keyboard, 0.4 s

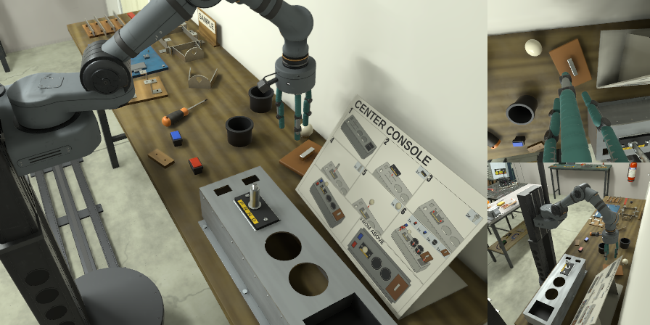R 135 706 970, 7 100 3, 90 -4 -43, 60. Base. Camera 831, 0 65 76, 100 1 0

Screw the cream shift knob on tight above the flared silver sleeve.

> d30 f23 w73 k1 q23 l1
